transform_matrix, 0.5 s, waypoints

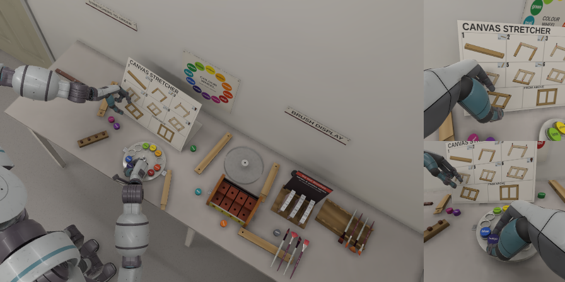R 496 83 37, -10 61 -78, 99 15 0, 14, tips 22 34 153, 23 83 155, 9 55 83. L 650 329 132, 21 -53 -82, -93 -37 0, 31, tips 21 -23 154, 22 -93 155, 9 -54 93. Base. Camera 271 -526 1682, 35 25 -90, 74 -66 10
right matrix: -0.115 0.989 -0.095 0.496 0.775 0.150 0.614 0.083 0.621 -0.003 -0.784 0.037; gripper: 0.014; thumb: 0.022 0.034 0.153; index: 0.023 0.083 0.155; middle: 0.009 0.055 0.083
left matrix: 0.305 -0.928 0.214 0.650 -0.761 -0.372 -0.532 0.329 0.573 0.000 -0.820 0.132; gripper: 0.031; thumb: 0.021 -0.023 0.154; index: 0.022 -0.093 0.155; middle: 0.009 -0.054 0.093
base: 0.000 0.000 0.000

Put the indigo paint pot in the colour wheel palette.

right matrix: -0.115 0.989 -0.094 0.496 0.775 0.149 0.614 0.083 0.621 -0.002 -0.784 0.035; gripper: 0.000; thumb: 0.023 0.039 0.152; index: 0.024 0.077 0.154
left matrix: 0.305 -0.928 0.214 0.650 -0.761 -0.372 -0.532 0.330 0.573 0.000 -0.819 0.132; gripper: 0.030; thumb: 0.021 -0.022 0.154
